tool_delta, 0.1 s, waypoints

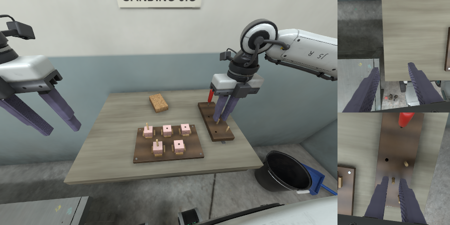R 197 312 298, 0 100 0, 100 0 8, 22. L -280 231 184, 0 100 0, 98 0 21, 57. Base. Head -12 44. Camera 369, 0 69 72, 100 0 0

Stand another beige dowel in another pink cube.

R500499509500500500497 L500501500500500500500 B500500500 E502500
